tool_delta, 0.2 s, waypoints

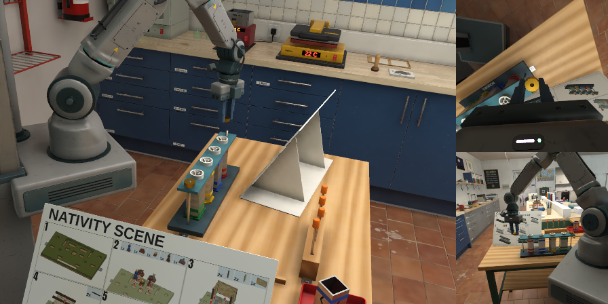R 34 537 1326, 1 100 0, 68 0 73, 27. Base. Camera 714, 3 45 89, 100 -8 0

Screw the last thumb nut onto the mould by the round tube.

R490492490500501449473
